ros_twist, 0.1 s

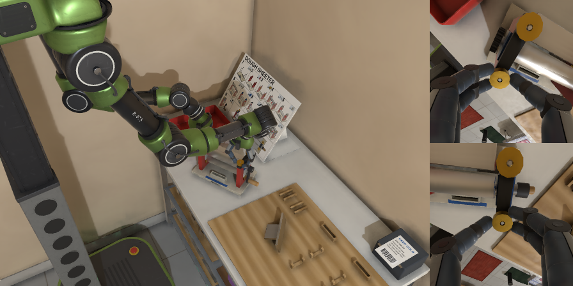R 543 -181 152, 0 0 -100, 59 -81 0, 20, tips 0 -19 146, 12 17 147, -12 19 147. L 472 -24 152, 0 0 -100, 72 -69 0, 19, tips 0 18 145, 12 -18 147, -12 -18 146. Base. Camera -94 -996 1223, 39 61 -69, 84 -55 0

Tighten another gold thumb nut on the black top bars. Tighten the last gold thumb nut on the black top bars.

right_twist: {linear: {x: -0.004, y: 0.003, z: -0.002}, angular: {x: 0.02, y: -0.05, z: -2.00}}
right_gripper: {position: 0.002}
right_thumb: {thumb_x: 0.000, thumb_y: 0.053, thumb_z: -0.028}
right_index: {index_x: 0.000, index_y: -0.038, index_z: -0.019}
right_middle: {middle_x: 0.000, middle_y: -0.044, middle_z: -0.027}
left_twist: {linear: {x: 0.000, y: -0.004, z: -0.004}, angular: {x: 0.02, y: 0.01, z: -1.99}}
left_gripper: {position: 0.002}
left_thumb: {thumb_x: 0.000, thumb_y: -0.051, thumb_z: -0.030}
left_index: {index_x: 0.000, index_y: 0.037, index_z: -0.020}
left_middle: {middle_x: 0.000, middle_y: 0.029, middle_z: -0.021}
cmd_vel: {linear: {x: 0.000, y: 0.000}, angular: {z: 0.00}}
